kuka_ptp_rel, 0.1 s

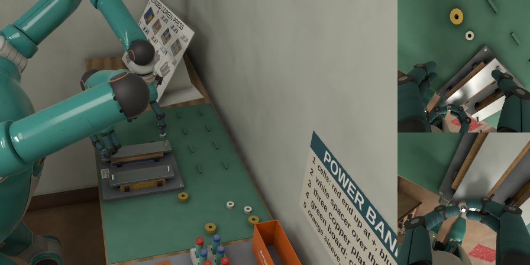R joints 134 31 -94 117 -78 67 -14, 324 57 865, 0 1 -100, 56 -83 -1, 9, tips 0 -15 130, 12 12 131, -12 11 131. L joints 146 59 -119 112 -64 61 16, 461 125 905, 0 0 -100, 65 -76 0, 102, tips 0 61 146, 12 -58 147, -12 -58 147. Torso joints 395. Base. Camera 331 -1036 1690, 20 79 -58, 97 -24 1

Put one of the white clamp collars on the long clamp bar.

R: GRIP(11.5)
R: SET_thumb({thumb_x 0.0, thumb_y -1.5, thumb_z 0.4})
R: SET_index({index_x 0.0, index_y 1.5, index_z 0.5})
R: SET_middle({middle_x 0.0, middle_y 1.5, middle_z 0.4})
L: PTP_REL {A1 -0.14, A2 0.12, A3 -0.01, A4 -0.39, A5 0.07, A6 0.14, A7 -0.22}
L: GRIP(87.2)
L: SET_thumb({thumb_x 0.0, thumb_y -1.6, thumb_z -0.1})
L: SET_index({index_x 0.0, index_y 3.8, index_z -0.2})
L: SET_middle({middle_x 0.0, middle_y 3.8, middle_z -0.2})
